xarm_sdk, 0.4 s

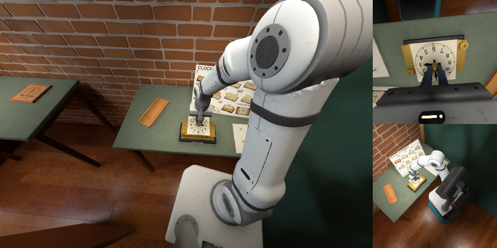R 399 207 132, 0 0 -100, -19 98 0, 13. Base. Camera -8 169 708, 53 15 -83, 27 -96 0
arm.set_servo_cartesian([399.3, 206.6, 132.2, -180.0, 0.1, -168.8])
arm.set_gripper_position(101)
base.move(0.0, 0.0, 0.0)

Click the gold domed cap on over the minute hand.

arm.set_servo_cartesian([398.7, 207.2, 122.8, -180.0, 0.0, -168.8])
arm.set_gripper_position(3)
